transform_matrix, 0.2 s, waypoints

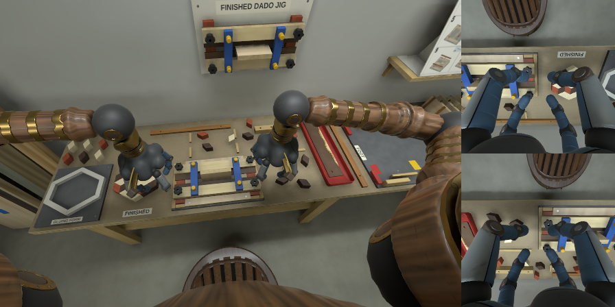R 423 -192 188, 0 0 -100, 71 70 0, 60, tips 0 -40 178, 39 1 178, 0 39 178, -40 0 179. L 426 208 188, -1 0 -100, -69 72 0, 59, tips 0 39 178, 39 0 179, 0 -39 178, -39 0 179. Base. Camera 106 -9 785, 55 -7 -83, -13 -99 0
right matrix: -0.702 0.712 0.000 0.423 0.712 0.702 -0.002 -0.192 -0.001 -0.001 -1.000 0.188; gripper: 0.060; thumb: 0.000 -0.040 0.178; index: 0.039 0.001 0.178; middle: 0.000 0.039 0.178; ring: -0.040 0.000 0.179
left matrix: -0.720 -0.694 -0.005 0.426 -0.694 0.720 -0.004 0.208 0.007 0.001 -1.000 0.188; gripper: 0.059; thumb: 0.000 0.039 0.178; index: 0.039 0.000 0.179; middle: 0.000 -0.039 0.178; ring: -0.039 0.000 0.179
base: 0.000 0.000 0.000

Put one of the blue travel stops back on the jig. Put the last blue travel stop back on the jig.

done
